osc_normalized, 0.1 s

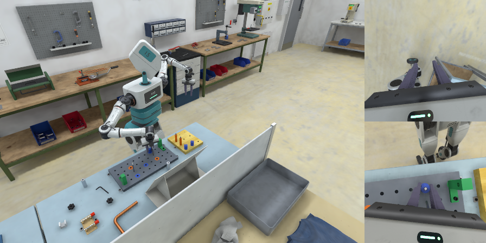R 325 -295 45, -29 17 -94, 51 86 0, 27. L 202 470 183, 0 0 -100, 98 17 0, 50. Base. Camera 1253 -1160 1147, -47 68 -56, 83 56 -2

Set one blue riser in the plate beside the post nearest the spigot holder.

[0.000, 0.000, 0.000, 0.000, 0.000, 0.000, 0.35, 0.000, 0.000, 0.000, 0.000, 0.000, 0.000, 0.22, 0.000, 0.000, 0.000]
